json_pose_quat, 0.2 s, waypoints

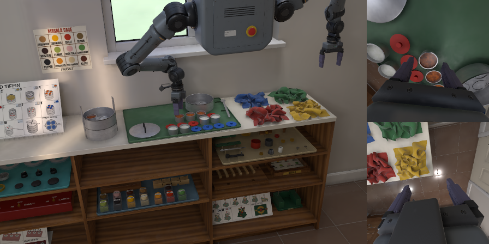R 167 -628 1126, 0 0 -100, 0 -100 0, 94. L 285 210 914, 0 0 -100, 89 -46 0, 70. Base. Camera -1623 566 1822, 87 -17 -45, -22 -98 -4
{"right": {"position": [0.167, -0.628, 1.126], "rotation": [0.001, 1.000, 0.000, 0.000], "gripper": 0.094}, "left": {"position": [0.285, 0.210, 0.914], "rotation": [0.000, 0.855, 0.519, -0.001], "gripper": 0.070}, "base": [0.000, 0.000, 0.000]}

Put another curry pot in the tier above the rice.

{"right": {"position": [0.167, -0.627, 1.126], "rotation": [0.000, 1.000, 0.000, 0.000]}, "left": {"position": [0.284, 0.208, 0.908], "rotation": [0.000, 0.857, 0.515, 0.001]}}
